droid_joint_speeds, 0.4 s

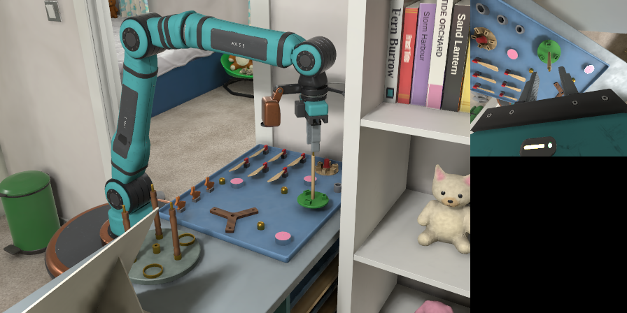R joints 3 13 83 0 84 140, 788 -42 972, 0 0 -100, 59 -80 0, 40. Camera 1266 -1148 1494, -49 76 -42, 85 52 -6

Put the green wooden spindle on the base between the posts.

[0.00, 0.01, 0.08, 0.00, -0.09, 0.00, 0.72]
